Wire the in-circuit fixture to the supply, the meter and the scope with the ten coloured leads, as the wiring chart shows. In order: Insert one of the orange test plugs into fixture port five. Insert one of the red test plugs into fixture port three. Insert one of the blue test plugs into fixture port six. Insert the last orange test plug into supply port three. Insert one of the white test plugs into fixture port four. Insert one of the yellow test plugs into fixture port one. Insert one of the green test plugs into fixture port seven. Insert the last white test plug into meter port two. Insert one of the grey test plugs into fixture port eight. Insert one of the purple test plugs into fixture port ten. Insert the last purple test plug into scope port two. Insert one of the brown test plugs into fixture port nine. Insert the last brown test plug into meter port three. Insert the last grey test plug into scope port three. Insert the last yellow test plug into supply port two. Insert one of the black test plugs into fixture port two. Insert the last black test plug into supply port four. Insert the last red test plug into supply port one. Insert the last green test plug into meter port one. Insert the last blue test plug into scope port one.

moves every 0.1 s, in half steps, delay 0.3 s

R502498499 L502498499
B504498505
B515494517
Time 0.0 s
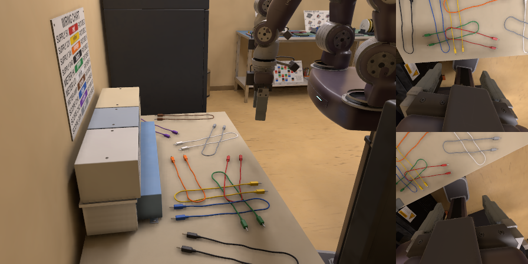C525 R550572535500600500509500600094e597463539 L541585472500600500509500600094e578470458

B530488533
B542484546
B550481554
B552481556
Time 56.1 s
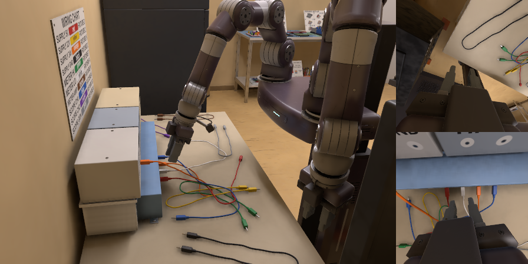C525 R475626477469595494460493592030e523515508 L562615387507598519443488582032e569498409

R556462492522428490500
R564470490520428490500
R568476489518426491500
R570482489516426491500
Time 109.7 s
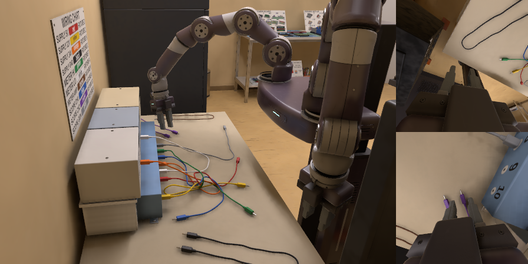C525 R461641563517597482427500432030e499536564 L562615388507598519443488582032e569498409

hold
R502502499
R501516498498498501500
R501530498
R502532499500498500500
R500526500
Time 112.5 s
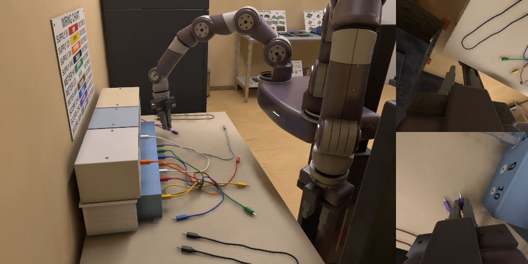C525 R462639562514598483419501441011e501532563 L562615388507598519443488582032e569498409

R529486494509574502500
R529486494507574502500
R529488494507574504500
R527488494505576505500
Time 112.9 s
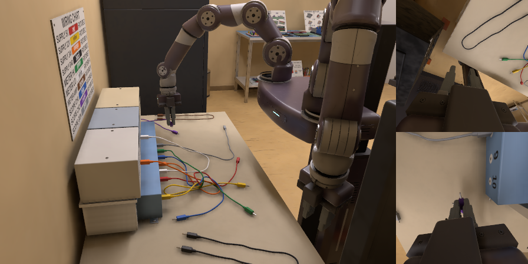C525 R468635561505599486401503488011e507523561 L562615388507598519443488582032e569498409

R525490493501576504500
R518494489499576504500
R512500484497576505500
R501506481496576507500
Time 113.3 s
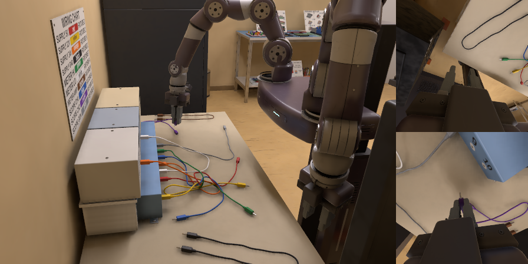C525 R473633559495599490407499537011e511518560 L562615388507598519443488582032e569498409

R493512477494574508500
R487518477492568508500
R481522478492558508500
R472524483493544506500
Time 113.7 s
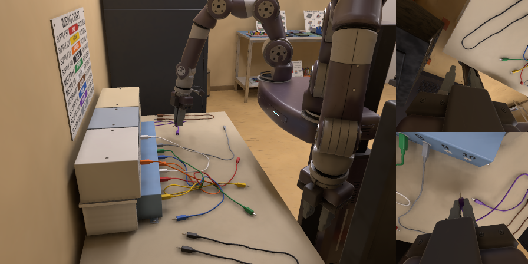C525 R474634555485599493443497582011e513515556 L562615388507598519443488582032e569498409

R465524485495528505500
R461520488497514503500
R465514493
R474506497
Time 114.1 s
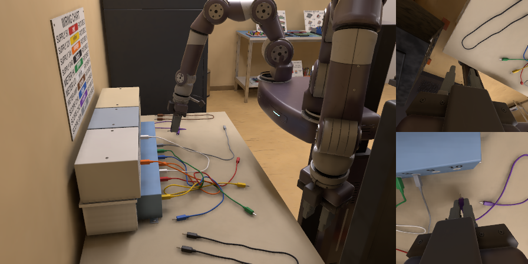C525 R468640551478598496480499598011e509520552 L562615388507598519443488582032e569498409

R487502497
R496498499
R501498502501500502500
R501498502
